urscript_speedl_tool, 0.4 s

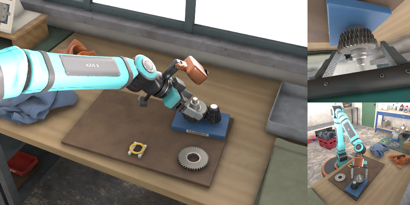R 118 759 925, 74 65 17, -22 0 98, 95. Camera 1642, 0 63 78, 100 1 0

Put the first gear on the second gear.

speedl(in_tool([0.012, -0.109, -0.124, 0.13, 0.00, 0.11]), a=5)
rq_move(1)
